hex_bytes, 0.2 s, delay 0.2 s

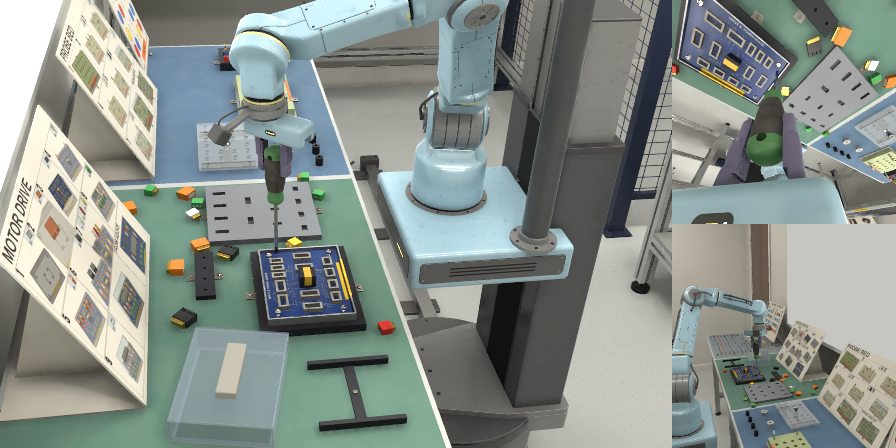R -87 655 1186, 2 100 3, -86 1 50, 31. Base. Camera 852, 2 54 84, 100 -4 0

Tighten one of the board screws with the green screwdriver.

80280182B800800800FE7800800800
